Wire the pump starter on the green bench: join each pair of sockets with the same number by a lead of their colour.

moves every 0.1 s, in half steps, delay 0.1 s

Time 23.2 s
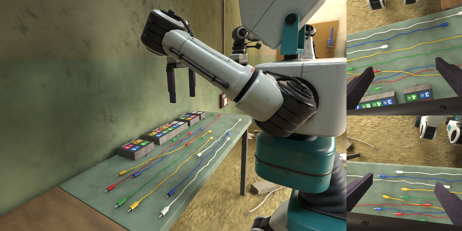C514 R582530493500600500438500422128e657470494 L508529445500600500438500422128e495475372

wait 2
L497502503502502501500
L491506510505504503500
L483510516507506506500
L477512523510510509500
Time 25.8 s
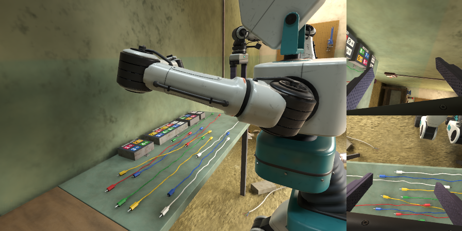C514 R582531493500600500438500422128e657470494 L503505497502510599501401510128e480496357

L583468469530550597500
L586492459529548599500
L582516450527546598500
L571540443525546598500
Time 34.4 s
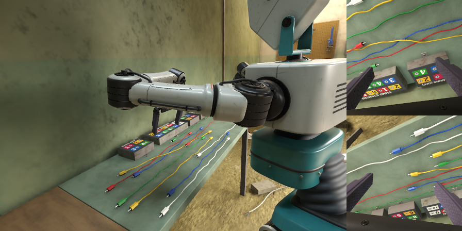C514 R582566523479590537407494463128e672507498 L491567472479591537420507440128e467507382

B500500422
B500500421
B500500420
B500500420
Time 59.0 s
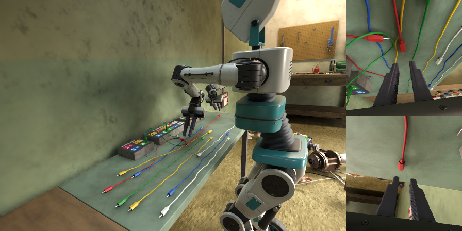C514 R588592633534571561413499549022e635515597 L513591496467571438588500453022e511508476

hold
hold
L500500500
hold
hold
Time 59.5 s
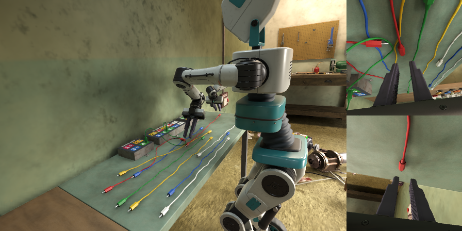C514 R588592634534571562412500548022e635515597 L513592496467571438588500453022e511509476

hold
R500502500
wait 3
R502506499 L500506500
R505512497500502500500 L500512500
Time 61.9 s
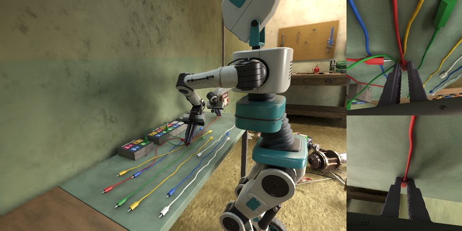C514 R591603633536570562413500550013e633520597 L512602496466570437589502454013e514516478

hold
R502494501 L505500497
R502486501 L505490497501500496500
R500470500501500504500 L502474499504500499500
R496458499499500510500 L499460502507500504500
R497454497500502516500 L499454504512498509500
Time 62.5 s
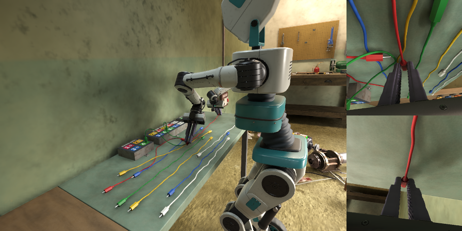C514 R591598633534571562413498550013e637517597 L513598496466572439588502453013e511511476

R494454492502502523500 L500452506517498513500
R490456485502502530500 L505456514523498516500
R485460479501502533500 L507462521524496519500
R481466472501504535500 L508466523526496519500
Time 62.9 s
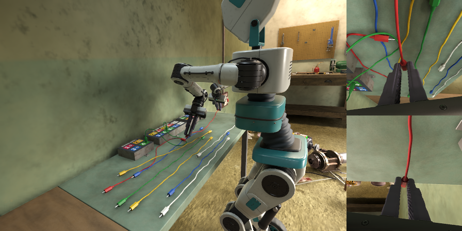C514 R589588630520576562416480551013e648512596 L513588499459576450588519456013e509501474

R480470466501506535500 L511468528528496520500
R479470461501506535500 L511468530528494520500
R477468463501506535500 L510468532526492517500
R476468467501508533500 L508468531526492517500
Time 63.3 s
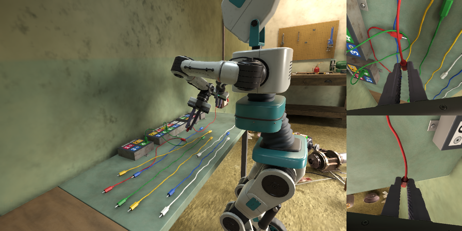C514 R584581623500579562427458554013e657510594 L516581505448578464585541466013e511494475

R474468466501510533500 L506468533526492517500
R472470466501510535500 L505468536527492516500
R470470467501510535500 L502470538528492512500
R468476466497510532500 L501478544528494503500
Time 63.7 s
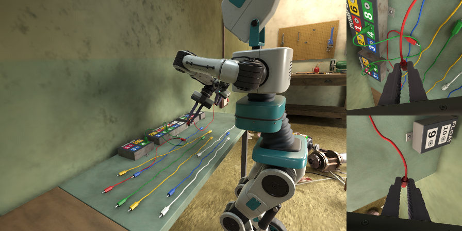C514 R578573615484576563445440559013e661510592 L517573513441577477580557482013e513489476

R465480470496512532500 L498484547530496496500
R460488471490510530500 L493490550531498492500
R456494472484508527500 L490496553530498487500
R454498477479506523500 L485500554531500484500
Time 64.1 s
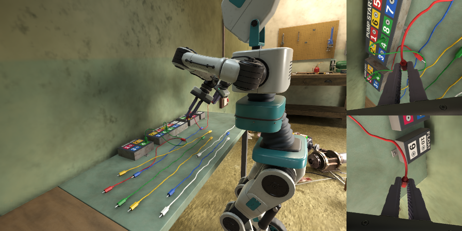C514 R570570608471574560466433566013e659510593 L516570523444582494583556498013e510487472

R455502482473502522500 L481502555531500484500
R456502486471500521500 L478502552531500484500
R457502490470500521500 L476500551531500486500
R456502494468500518500 L472500549533500486500
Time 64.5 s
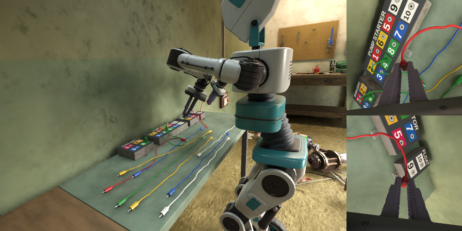C514 R560570604460580545478444580013e660509593 L511570535454588514589544511013e503490464

R457500497470500519500 L469500547533500484500
R459500499470500519500 L467500545531500484500
R460500502468500518500 L468498543531500486500
R459500506468498518500 L466498543531500486500
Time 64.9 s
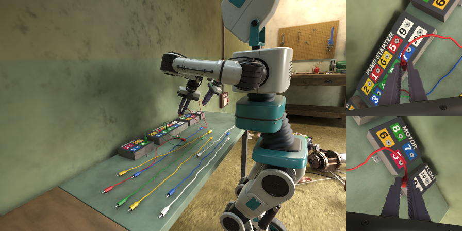C514 R551570603449582525485462591013e660509593 L504570546465587535593530520013e496495455

R459498507470498519500e495496503 L464496542531498484500e477526456
R460498510470500519500 L462496542533498484500e478528457
R464498511470502519500 L462496540531500486500
R468506510473500517500 L466504534528500487500
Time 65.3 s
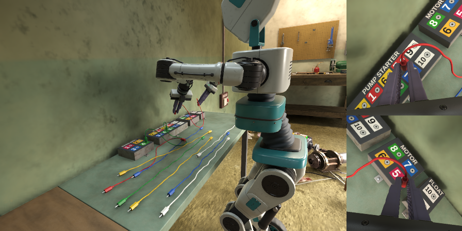C514 R541570605437578505488484598013e658509594 L496570555474579555596513526013e492502446

R470514511477500515500 L472514528524500488500
R479528509483500510500 L480528520519500493500
R488540505490500508500 L486540513512500495500
R496546501495500505500 L492548506507498498500
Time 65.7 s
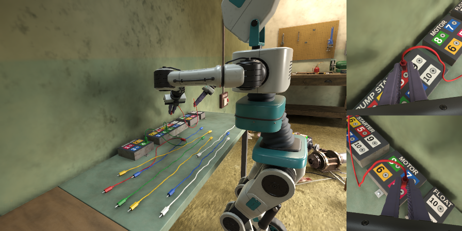C514 R536574607430571493489499599013e655512594 L491574560480571567596501527013e490511443

R498546499 L498546501
R500536500 L500536500e503514505
R502524501 L500522500e502504507
R502512501 L502510501e501504502
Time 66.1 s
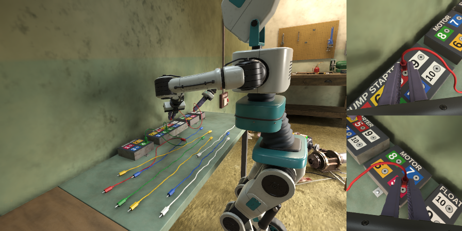C514 R535583607429570492489500599013e653515595 L490583561480570569596500528013e491515443

Le501506498
hold
hold
R499502498 L500504500499500502500
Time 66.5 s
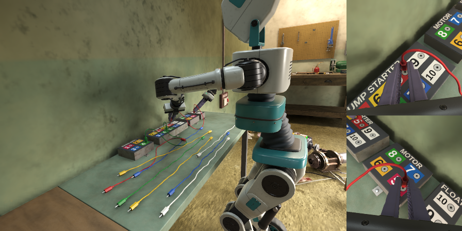C514 R535584607429570492489500599013e653515595 L490584561480570569596500528013e491516443

R499504498 L498508499499500504500
R498510499 L498512499499500504500
R500514500 L500516500499500504500
R500516500 L500518500
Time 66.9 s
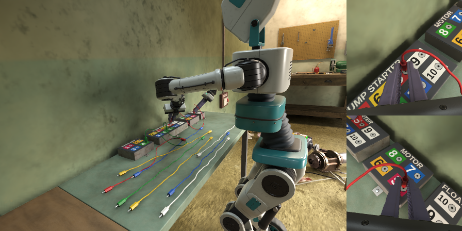C514 R535586607429570492489500599013e652515595 L490586561478570568596503528013e492518444

R500516500500502500500 L498516499499500502500
R500514500 L498516499
R500514500 L498518499
L498516499
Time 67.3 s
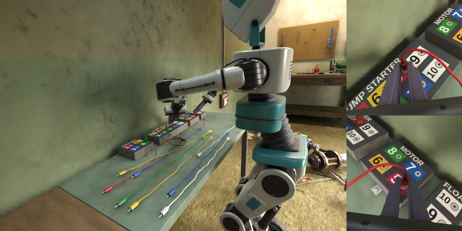C514 R535588607429570493490499599013e652516595 L490588561478569569596504528013e492520444

hold
hold
L499510498498500499510
L499510498498500499506
hold
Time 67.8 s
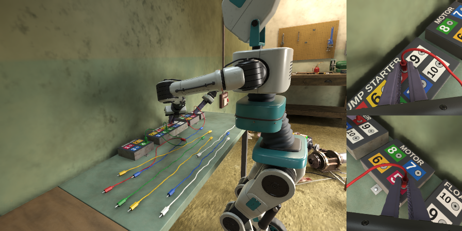C514 R535588607429570493490500599013e652516595 L490588561477569569596504527014e492520444

hold
L499500502
hold
hold
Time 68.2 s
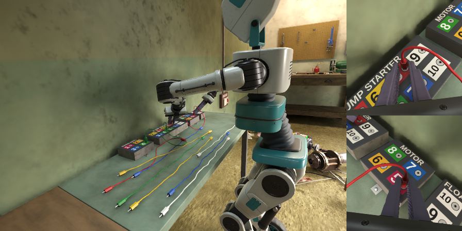C514 R535589607429570493490500599013e652516595 L490590561478570568596504528019e492520444

L499498502
L499496502
L499494504
L499494504
L499494504
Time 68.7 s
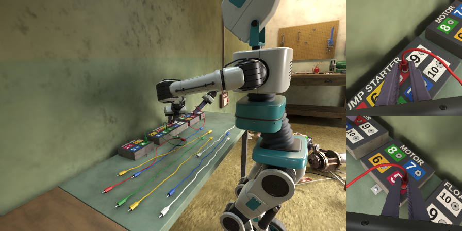C514 R535589607429570493490500599013e652516595 L489589561478570568596504528019e492519445

hold
hold
L500502500498500499481
hold
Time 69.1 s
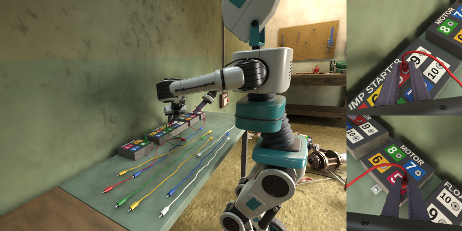C514 R535589607429570493490500599013e652516595 L489588562478570568596504528019e492519445

hold
hold
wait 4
R501510498 L500506500
R502518499499500496500 L501514498499500498500
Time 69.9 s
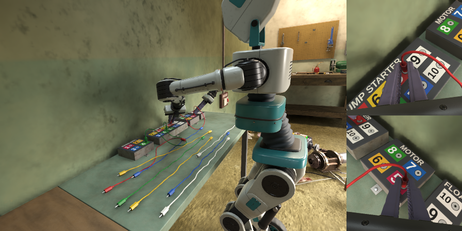C514 R535589607429570493490500599013e652516595 L489588562478570568596504528013e492519445

R504526499500498494500 L501526496497500497500
R506534500500498492500 L502538494492500498500e504506507
R508540500499500489500 L502546492490500497500e505504512
R511544499499500487500 L503552490489498495500
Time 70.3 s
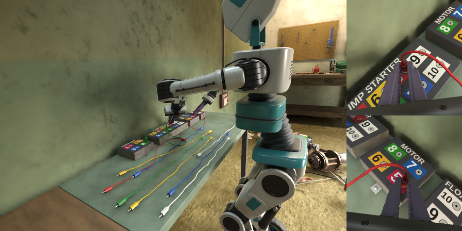C514 R535590607429570493490499599013e651517595 L490589562478570568596504527013e493520446

R513546499 L503548490
R511544499 L503546490
R509530498498498491500 L502534492490500497500
R504516499498498493500 L501520496494500498500
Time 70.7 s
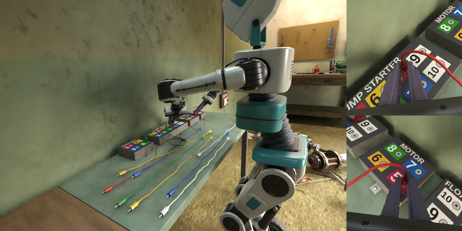C514 R535590607429570494490499599013e651517595 L489590562478570568596504528013e492520445

R502506499497498495500 L501508498496500499500
R501498498498500499500 L500500500498500499500
R501496498 L500498500
hold
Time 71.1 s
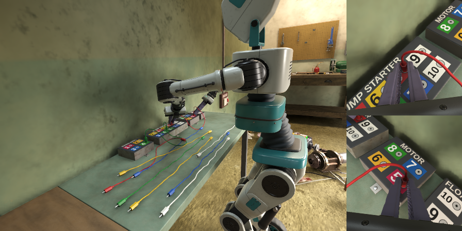C514 R535590607429570493490500599013e652517595 L489590562478570568596504527013e492520445

hold
hold
L500498500
L500496500
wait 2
R501496498500498500510 L500496500502500501510
R501496498500498500509 L500496500502500501509
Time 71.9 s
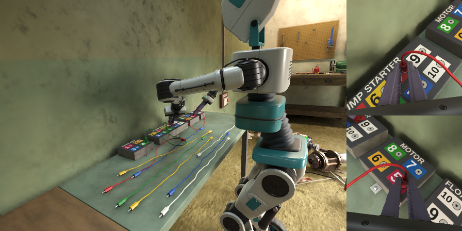C514 R535590607429570493490500599013e651517595 L489590562478570567596503528013e492519445

hold
hold
hold
R502498501
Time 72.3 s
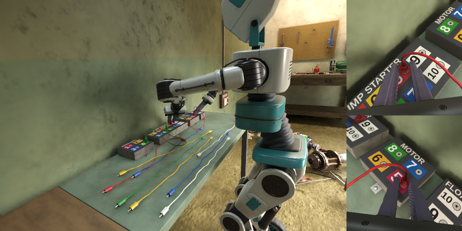C514 R535589607429570492489500599022e651517595 L489589562478570568596503527022e492519445

R504496501 L502500494
R510488501 L503490488
R522478502 L506478479
R534466503 L511466466e487472472
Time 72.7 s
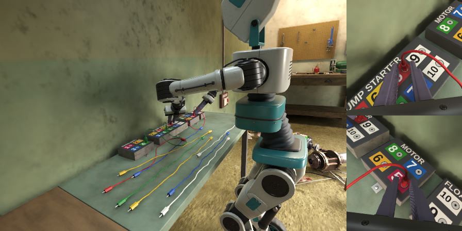C514 R537587607429570492489500599022e654515594 L490587560478570568596503528022e491518442

R545452504501500498500 L513454458498500501500e485464463
R546440504501498496500 L514440456493502502500e487452465
R540436498505496491500 L508436455487506503500
R530440489507494483500 L500440452481510503500
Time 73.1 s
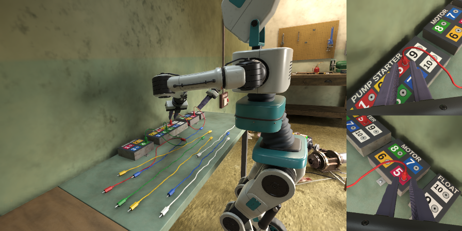C514 R547574608432573493488498599022e664511591 L493574549478573565596506526022e488508435

R518450478508492477500e492482506 L487448447476512504500
R507462465512490472500 L476462436469514506500
R502478455514490471500 L466476425467516508500
R499494448512490470500 L460490417467516506500
